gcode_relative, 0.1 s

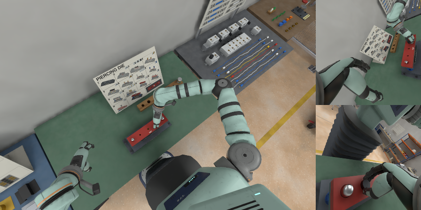R 381 -116 986, -1 1 -100, -63 77 1, 17, tips 5 27 103, 21 54 105, 7 58 105. L 380 224 1229, 0 0 -100, -87 50 0, 66, tips 12 0 104, 20 -79 105, 5 -79 105. Base. Camera 244 64 1844, 24 -27 -93, -60 -80 8

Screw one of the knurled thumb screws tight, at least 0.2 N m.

T1 G91 G1 X-0.3 Y0.4 Z-0.2 A0.0 B0.2 C0.7 S2.0
T2 G91 G1 X0.0 Y0.0 Z0.0 A0.0 B0.0 C0.0 S65.6
